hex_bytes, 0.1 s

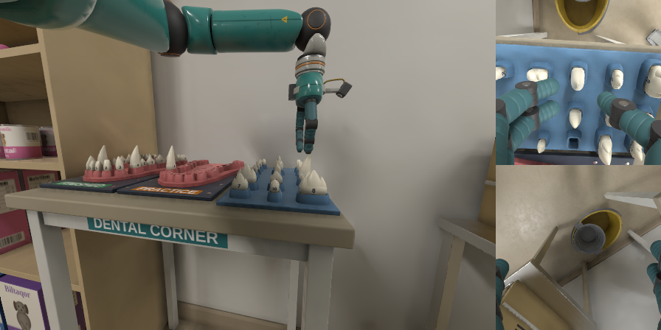R 293 -108 92, 0 100 0, -70 0 72, 126, tips 0 -75 146, 12 74 147, -12 74 147. L 132 11 374, 1 100 0, -20 0 -98, 34, tips 0 26 145, 12 -25 146, -12 -25 146. Base. Head 46 8. Camera 88, 0 14 99, 100 0 0

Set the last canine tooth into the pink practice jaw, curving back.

8008008008008008000008008008008008008008008008008047FF855800800800CA3800800800800800800800800800800800800800800
